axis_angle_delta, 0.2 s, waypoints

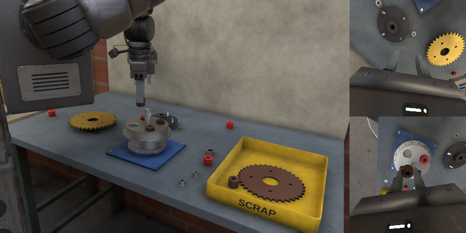R 315 -3 199, 0 0 -100, 47 88 0, 27. L 423 238 183, 0 0 -100, -97 23 0, 42. Base. Camera -16 -802 471, 46 81 -36, 87 -49 3

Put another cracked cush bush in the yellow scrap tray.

right position: 5.0 -3.7 0.6; rotation: 0.20 0.05 -0.98 0.9; gripper: 0.0
left position: 0.1 -0.1 -0.1; rotation: 0.93 0.34 -0.13 0.1
base: 0.0 0.0 0.0
